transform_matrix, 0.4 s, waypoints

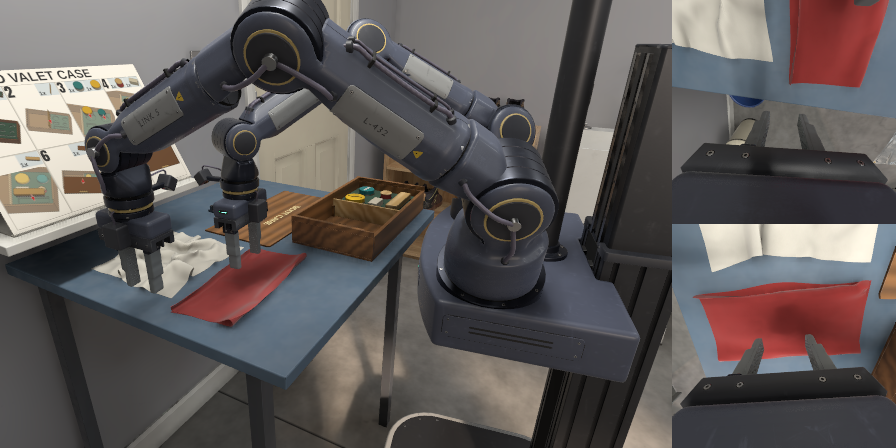R 505 125 65, -1 1 -100, -6 -100 -1, 60. L 595 295 83, 0 0 -100, -99 11 0, 40. Base. Camera 106 796 451, 28 -88 -39, -95 -31 1
right matrix: 0.998 -0.061 -0.011 0.505 -0.061 -0.998 0.008 0.125 -0.011 -0.008 -1.000 0.065; gripper: 0.060
left matrix: -0.106 -0.994 0.000 0.595 -0.994 0.106 -0.001 0.295 0.001 0.000 -1.000 0.083; gripper: 0.040
base: 0.000 0.000 0.000

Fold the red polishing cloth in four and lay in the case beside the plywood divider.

right matrix: 0.994 -0.105 -0.001 0.503 -0.105 -0.994 -0.002 0.129 -0.001 0.002 -1.000 0.044
left matrix: -0.106 -0.994 0.000 0.595 -0.994 0.106 -0.001 0.295 0.001 -0.001 -1.000 0.083
